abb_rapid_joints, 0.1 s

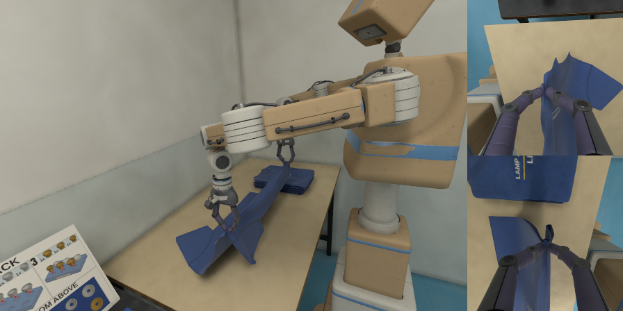R joints 81 36 -95 78 -78 -5 -49, 432 -312 231, 0 0 -100, -100 -1 0, 1, tips 0 -7 146, 0 11 147. L joints 83 37 -98 81 -76 -4 -46, 428 315 232, 0 0 -100, 100 0 0, 1, tips 0 9 146, 0 -9 147. Torso joints 687. Base. Camera 54 862 692, 49 -82 -31, -87 -49 -9
T_ROB_R: MoveAbsJ [81.4,35.7,-95.2,77.5,-78.3,-4.5,-49.0], vmax, fine, tool0;
T_ROB_R: g_MoveTo 1.3;
T_ROB_R: Set_thumb [0.0,-7.3,145.8];
T_ROB_R: Set_index [0.0,10.5,146.6];
T_ROB_L: MoveAbsJ [83.2,37.1,-98.3,80.7,-76.4,-3.6,-46.2], vmax, fine, tool0;
T_ROB_L: g_MoveTo 1.1;
T_ROB_L: Set_thumb [0.0,8.5,145.9];
T_ROB_L: Set_index [0.0,-9.1,146.8];
Set_torso [687.1];
Set_base [0.0,0.0,0.0];

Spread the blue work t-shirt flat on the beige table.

T_ROB_R: MoveAbsJ [82.3,36.1,-96.0,78.6,-78.3,-4.0,-48.2], vmax, fine, tool0;
T_ROB_R: g_MoveTo 0.0;
T_ROB_R: Set_thumb [0.0,16.6,132.2];
T_ROB_R: Set_index [0.0,-23.5,125.7];
T_ROB_L: MoveAbsJ [83.5,37.6,-98.0,81.8,-77.0,-3.6,-45.6], vmax, fine, tool0;
T_ROB_L: g_MoveTo 0.0;
T_ROB_L: Set_thumb [0.0,-15.5,132.2];
T_ROB_L: Set_index [0.0,24.0,125.1];
Set_base [0.0,0.1,0.0];
